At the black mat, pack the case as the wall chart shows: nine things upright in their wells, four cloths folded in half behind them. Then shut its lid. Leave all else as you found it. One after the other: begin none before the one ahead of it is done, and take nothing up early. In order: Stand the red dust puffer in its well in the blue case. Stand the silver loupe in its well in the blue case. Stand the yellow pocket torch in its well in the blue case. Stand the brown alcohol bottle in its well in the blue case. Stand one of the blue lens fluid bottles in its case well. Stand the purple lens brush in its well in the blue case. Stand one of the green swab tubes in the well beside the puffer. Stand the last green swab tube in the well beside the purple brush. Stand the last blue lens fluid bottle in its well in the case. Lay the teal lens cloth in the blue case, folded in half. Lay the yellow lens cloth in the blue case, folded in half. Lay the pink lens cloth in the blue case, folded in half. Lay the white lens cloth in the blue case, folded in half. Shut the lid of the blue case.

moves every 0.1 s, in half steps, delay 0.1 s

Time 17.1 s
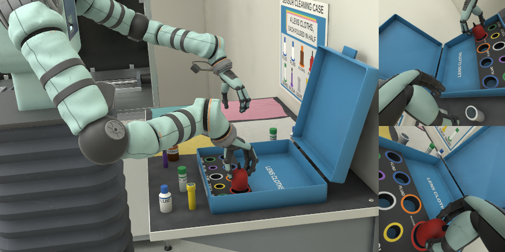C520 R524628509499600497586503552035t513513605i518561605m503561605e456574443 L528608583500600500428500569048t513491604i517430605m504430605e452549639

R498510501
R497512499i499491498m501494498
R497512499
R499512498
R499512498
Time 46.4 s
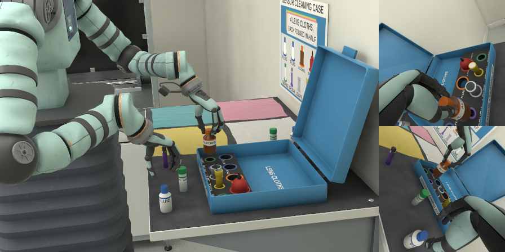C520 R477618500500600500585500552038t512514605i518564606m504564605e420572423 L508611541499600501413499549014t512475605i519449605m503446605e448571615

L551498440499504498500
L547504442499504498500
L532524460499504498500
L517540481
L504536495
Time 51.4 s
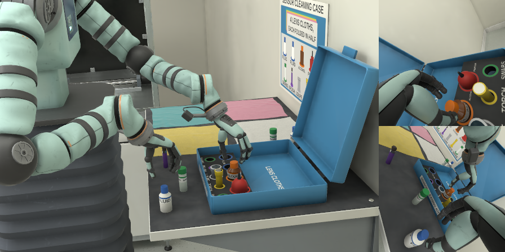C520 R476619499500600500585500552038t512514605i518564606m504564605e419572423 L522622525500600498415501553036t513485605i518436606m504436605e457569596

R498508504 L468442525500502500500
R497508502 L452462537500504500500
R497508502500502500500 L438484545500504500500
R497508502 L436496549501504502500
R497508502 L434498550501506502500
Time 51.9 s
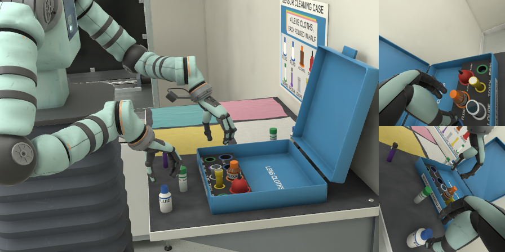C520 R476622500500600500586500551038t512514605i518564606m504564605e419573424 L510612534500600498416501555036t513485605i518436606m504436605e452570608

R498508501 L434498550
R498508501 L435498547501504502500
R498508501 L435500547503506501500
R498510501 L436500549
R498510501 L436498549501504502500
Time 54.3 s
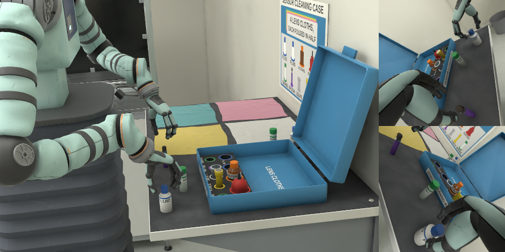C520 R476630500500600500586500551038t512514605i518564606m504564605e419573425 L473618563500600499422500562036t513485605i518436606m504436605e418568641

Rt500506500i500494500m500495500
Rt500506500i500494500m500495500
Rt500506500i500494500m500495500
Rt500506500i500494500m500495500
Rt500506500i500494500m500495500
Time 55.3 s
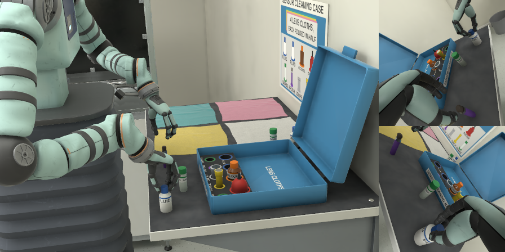C520 R476630500500600500586500551012t513526605i518550606m503552606e419573425 L473618563500600499422500562036t513485605i518436606m504436605e418568641

Rt501514495i499492497m500496498
Ri499491497m500495498
Rt501512496
hold
hold
R500488500
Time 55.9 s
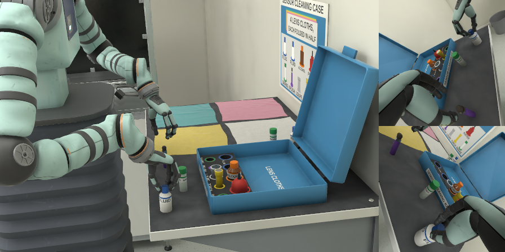C520 R476630500500600500586500551010t513528604i517549605m503553605e419573425 L473618563500600499422500562036t513485605i518436606m504436605e418568641

R500476500
R500460500
R500442500
R500428500
R502424503
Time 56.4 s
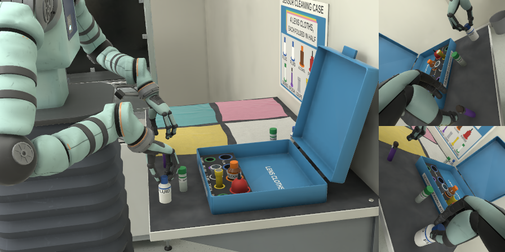C520 R476621500500600501586499551010t513528604i517549605m503553605e419572424 L473618563500600499422500562036t513485605i518436606m504436605e418568641

R520438523498500501500
R540460541 L500498500
R552480553t501510497i500494498
R558492559t500508498i500496499
R559496561t500509497i500495498e566518559
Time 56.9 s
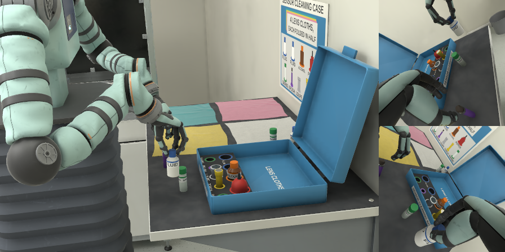C520 R484608508500600500586500551009t513529604i517548605m503553605e429577432 L472618562500600499422500562036t513485605i518436606m504436605e418568641

R558496559t500510497e564512558
R557496557t501512496i499494497
R557496557i499494498m501495498
R555496558
R555496558m501494498
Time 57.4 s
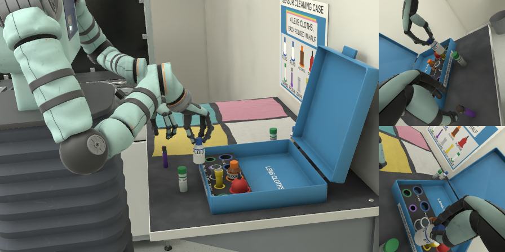C520 R500608524499600499586501551009t513529604i517548605m503553605e447580449 L473618563500600499422500562036t513485605i518436606m504436605e418568641

R557496557502498499500
R557498557
R554508554
R548520546
R528536528
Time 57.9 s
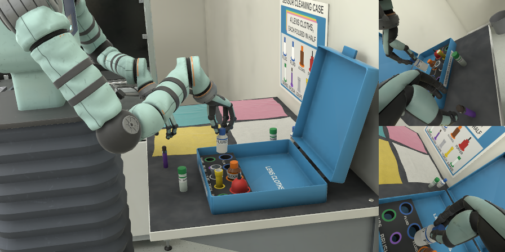C520 R516609540499600499585501552009t513529604i517548605m504553605e460577465 L473618563500600499422500562036t513485605i518436606m504436605e418568641

R508548509
R499540498
R497524495
R498510497t500510497i500496498
Rt500508498i500497499m500495498
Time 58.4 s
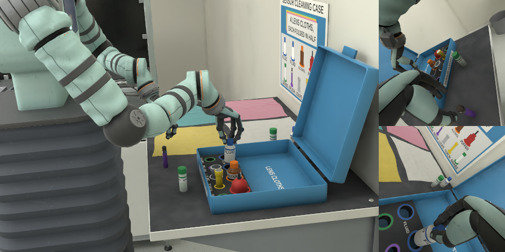C520 R520619544499600500585501552009t513529604i517547605m504553605e462577469 L473618563500600499422500562036t513485605i518436606m504436605e418568641

R499498498
hold
hold
hold
R496496498
hold
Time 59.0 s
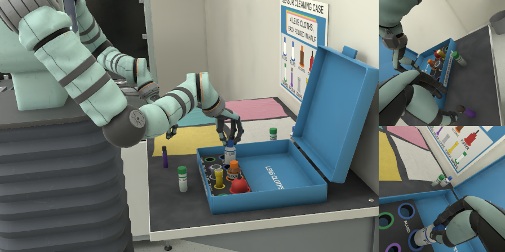C520 R520620544500600500585500552009t513529605i518548605m504553605e462577469 L473618563500600499422500562036t513485605i518436606m504436605e418568641

R498496497
hold
hold
hold
R497500499499500498500
R496502500
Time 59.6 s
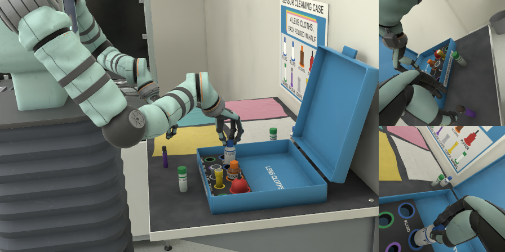C520 R520620544500600500585500552009t513529605i518548605m504553605e461577468 L473618563500600499422500562036t513485605i518436606m504436605e418568641

R496506500498500497500
R494512501497500495500
R496514500
R496514498499500498500
R498514497e503498498
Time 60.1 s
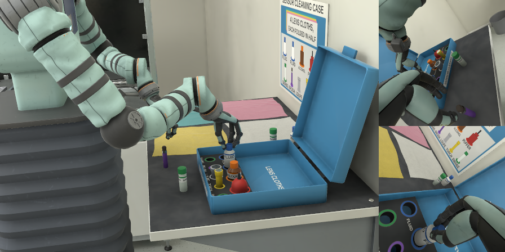C520 R519623544503600498585499552009t513529604i518547605m504553605e460578469 L473618563500600499422500562036t513485605i518436606m504436605e418568641

R499512498
R497512499i500498499m500494497
R497512499
R497508499
R499504498
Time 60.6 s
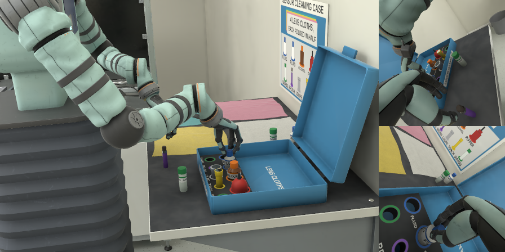C520 R519627544503600497585499552009t513529605i518548605m503552605e460578469 L473618563500600499422500562036t513485605i518436606m504436605e418568641

hold
hold
hold
Rt500504499i500499500m500497499
Rt499500500i500500501m500499500
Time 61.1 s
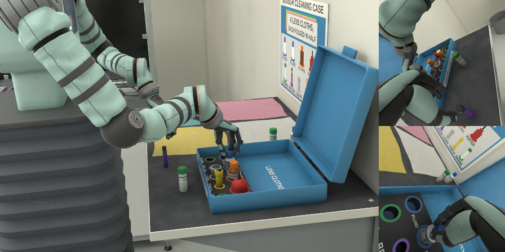C520 R519628544503600497585499552009t513529605i518548605m503552605e460578470 L473618563499600499422500562036t513485605i518436606m504436605e418568641

Rt500499500i500501500m500501500
Rt500498500i500502500m500502500
Rt500498500i500503500m500502500
Rt500497500i500503500m500503500
R497498499t500492500i500510500m500508500
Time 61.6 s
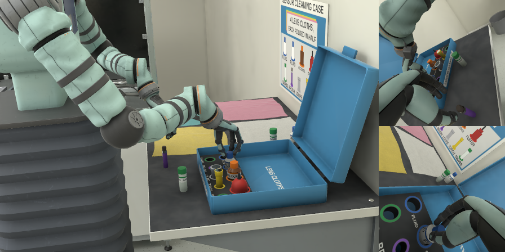C520 R519628544503600498585499552014t513526605i518550605m503555605e460578469 L473618563500600499422500562036t513485605i518436606m504436605e418568641

Rt500490500i500511500m500509500
Ri500510500m500505500
hold
hold
hold
Rm501500500
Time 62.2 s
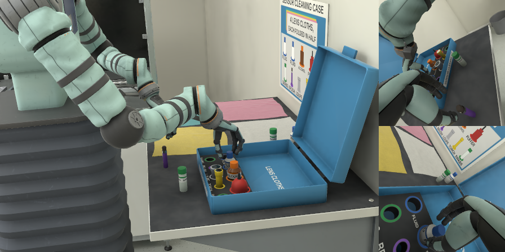C520 R519628544503600498585499552034t512516605i518562605m503562605e460578470 L473618563500600499422500562036t513485605i518436606m504436605e418568641

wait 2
R499490498 L499498498
R498482497 L499502498
R498468497 L496506498
R496454498 L496508498
R494446497 L496510498502502499500
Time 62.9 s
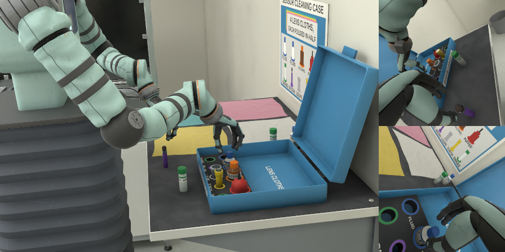C520 R519623544503600498585499552034t512516605i518562605m504562605e460578469 L473619563500600499422500562036t513485605i518436606m504436605e418568641

R486444492i500501500m500501500 L496514498
R471456482500502500500 L499516498
R457472474501504502500t500499500i500502500 L499514498
R450486469501506502500i500501500m500501500e466516469 L496512498
R448494466i500501500m500501500 L497514499
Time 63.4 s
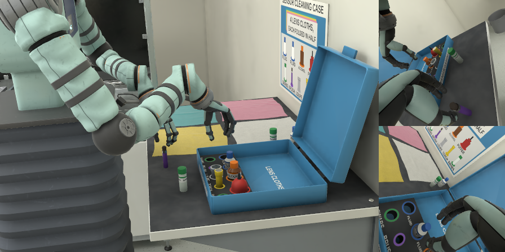C520 R512613540502600498586499550036t512515605i518564605m504563605e457579465 L473624562500600500422500563036t513485605i518436606m504436605e417569640

R446498467501504502500 L499516498e503500498
R446498467501504502500t500499500i500501500m500501500 L499514498
R448496466501504502500 L499514498
R446498467501504502500t500498500i500502500m500502500 L499514498
R446498467501504502500 L498514501
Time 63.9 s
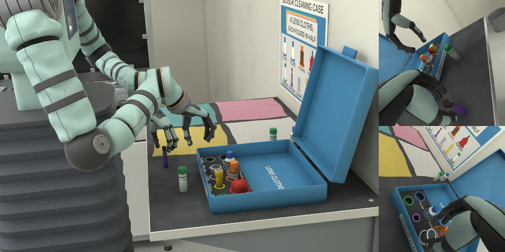C520 R498612531502600500588499547038t512514605i518565605m504565605e445583456 L473629562500600500422500563036t513485605i518436606m504436605e417570639

R450500469501504502500 L497514499
R460514475499504503500 L499512498
R471526482 L499510498
R485524490e491498484 L500506500
R497516495e501498490 L500504500
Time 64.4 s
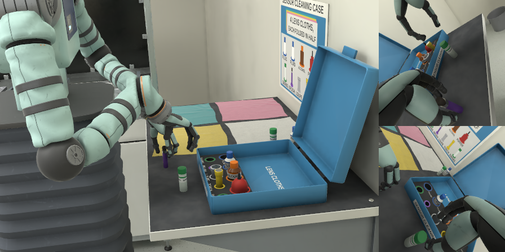C520 R487616524500600500590500544041t512513605i518566605m504566605e433584449 L472633562500600500422500563036t513485605i518436606m504436605e417571638

R500506500e502500496
hold
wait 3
R500498500
hold
R500498500
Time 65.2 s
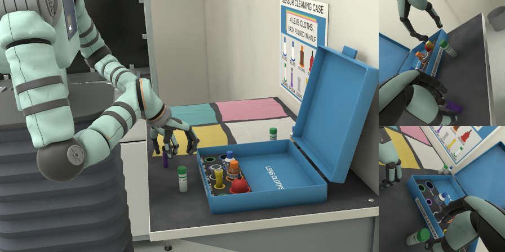C520 R487618524500600500590500544041t512513605i518566605m504566605e433584448 L472633562500600500422500563036t513485605i518436606m504436605e416572638

R500498500
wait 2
Lt500493500i499507500m500505500
hold
Li500507500m500505500
Lt500494500i500508500m500505500
Lt500495500i500507500m500505500
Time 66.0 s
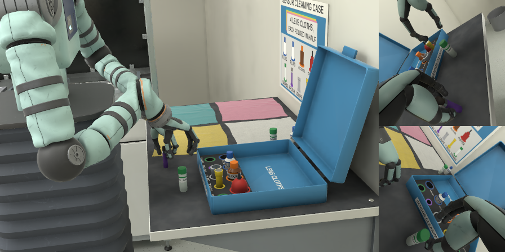C520 R487618524500600500590500544041t512513605i518566605m504566605e433584448 L472633562500600500422500563024t513478605i518443606m504441605e416572638

Lt500495500i500508500m500505500
Lt500495500i500508499m500505500
Lt500495500i500508499m500505500
Lt500494500i500507500m500505500
Lt500499500i500501500m500505500
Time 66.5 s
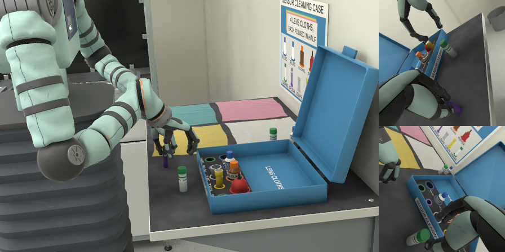C520 R487618524500600500590500544041t512513605i518566605m504566605e433584448 L472633562500600500422500563008t513472605i518454606m504449606e416572638

Lt500496499i500502499m500501499
Lt500492497i499504498m500502498
Lt501489496i499506497
Lt501492497i499504498
Li500504499m500504499
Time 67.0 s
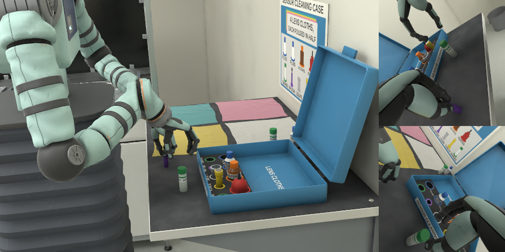C520 R487618524500600500590500544041t512513605i518566605m504566605e433584448 L472633562500600500422500563003t513469604i517457605m503449605e416572638

L500492500t500495499i500502500m500506498
L500484500
L498470501t499494498
L499452498t499493498i500502499
L502440496
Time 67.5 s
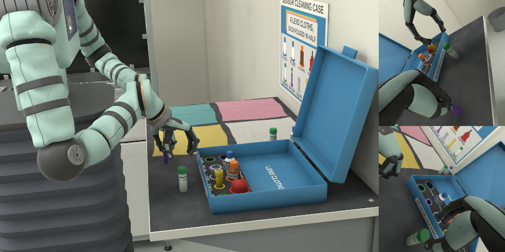C520 R487618524500600500590500544041t512513605i518566605m504566605e433584448 L472629563500600500422500563003t513469604i517458605m503450605e417571639

L510432494t499492498
L528444484500504500500t499491497i500502499m501506498
L550470471500508500500t499493498
L564488463500510500500t499494498i500501500
L567494461500510500500
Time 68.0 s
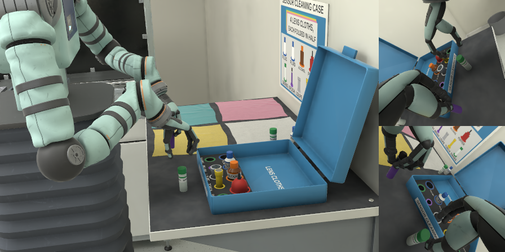C520 R487618524500600500590500544041t512513605i518566605m504566605e433584448 L481616558500600500425500566002t513468604i518458604m503449606e426568638

L567496461500510500500t499493498
L567496461499510498500t499492497i500502499m500507497
L566496462499508498500
L566496462499508498500t499491497i499503499
L555508468499508498500t499492498i499504499
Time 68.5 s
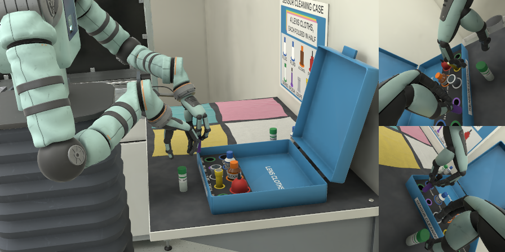C520 R487618524500600500590500544041t512513605i518566605m504566605e433584448 L500616547500600500431500573001t513468604i518459604m503449606e444567628

L536526479499506498500
L519532489
L504526495
L497514499502500499500
L496504500t498494498i500502499
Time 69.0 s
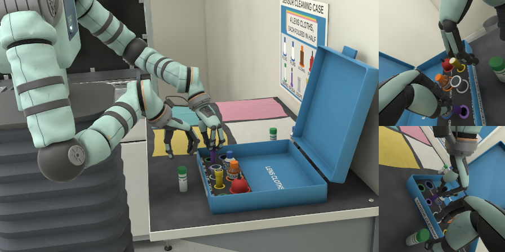C520 R487618524500600500590500544041t512513605i518566605m504566605e433584448 L507623543500600500434500575001t513469605i517460605m503450606e451567620

L498500501
hold
hold
L497498499499500498500
L495500499500500496500
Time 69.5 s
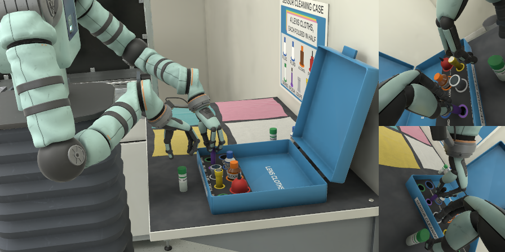C520 R487618524500600500590500544041t512513605i518566605m504566605e433584448 L508624543500600500434500575002t513469605i517460604m503450606e451567619

L495502499502500492500t499495498i500501500m501505498
L494506497504500491500
L494506497503500494500
Lt499494498
L497500499501500497500t499493498
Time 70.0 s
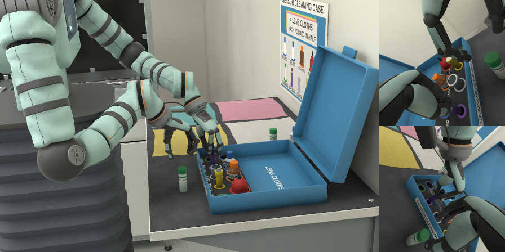C520 R487618524500600500590500544041t512513605i518566605m504566605e433584448 L507626542506600502434503575002t512470605i518460605m504450606e448569619

L497498499t499492498i500502499m500506498
hold
Lt499494499i500501500
Lt499495499i499500500m500505498
hold
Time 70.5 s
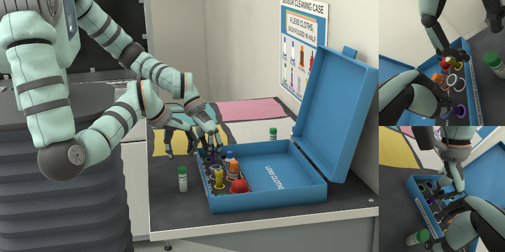C520 R487618524500600500590500544041t512513605i518566605m504566605e433584448 L507626542507600502434503575002t512470605i518460605m503450606e448570619

Li500501499
L497496499
Lt500493498
hold
Lt500494498
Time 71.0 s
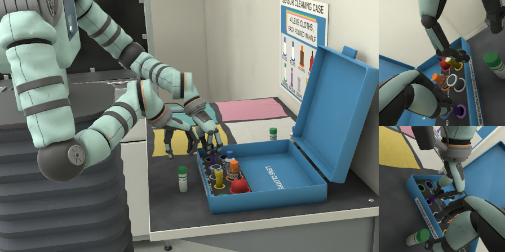C520 R487618524500600500590500544041t512513605i518566605m504566605e433584448 L507626542507600502434503575001t512470605i517462604m503450606e448570619

hold
L497498499499500503500
L499498498497500506500
L500498500497500506500
L498500501
L497504499
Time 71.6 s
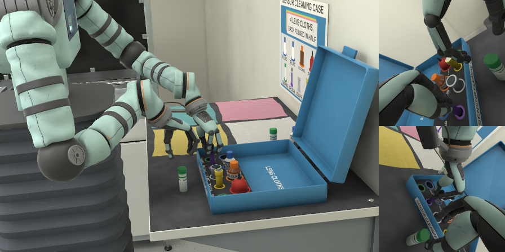C520 R487618524500600500590500544041t512513605i518566605m504566605e433584448 L507626542504600501434502575001t512470605i517462604m503450606e449569618

L497506499
L497506499
L497508499
L498510501
L498512501
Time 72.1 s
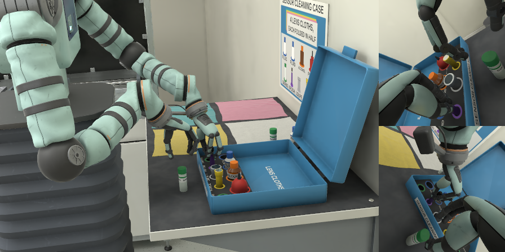C520 R487618524500600500590500544041t512513605i518566605m504566605e433584448 L506628542503600501434502575001t512470605i517462604m503450606e449569618

L497510499
L498508501
L498504501
hold
L497498499
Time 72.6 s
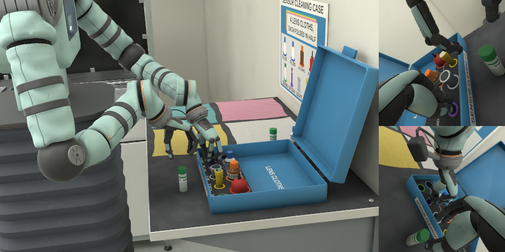C520 R487618524500600500590500544041t512513605i518566605m504566605e433584448 L506632542503600501434502575001t512470605i517462604m503450606e448570617

hold
hold
Lt500497499m500502499
Lt501500500i500499500m500501500
Lt500501500m500499500
Lt500501500i500497501m500498500
